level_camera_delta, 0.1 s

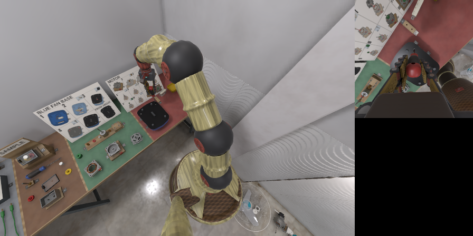R -186 656 604, 0 100 0, 99 0 -14, 30. Camera 1704, 0 87 50, 100 0 0

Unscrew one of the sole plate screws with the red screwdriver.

R499499501500563501471
